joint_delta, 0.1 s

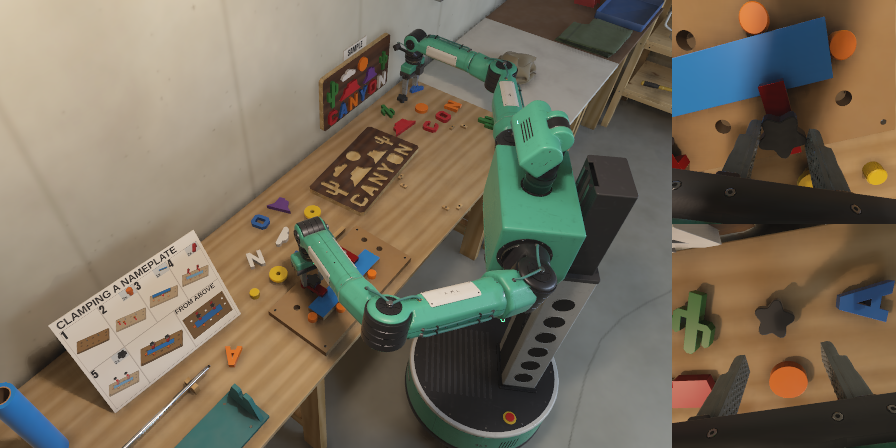R joints 81 91 -81 61 91 -90 -2, 398 -856 80, 1 1 -100, -48 -88 -1, 70. L joints 104 33 -109 92 -80 79 2, 631 160 86, 1 1 -100, 82 58 2, 43. Torso joints 578. Base. Camera 428 1086 1397, 9 -66 -75, -99 -14 0

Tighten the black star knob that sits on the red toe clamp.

R500500500501500500500500 L487502519500487512235490 B500500500
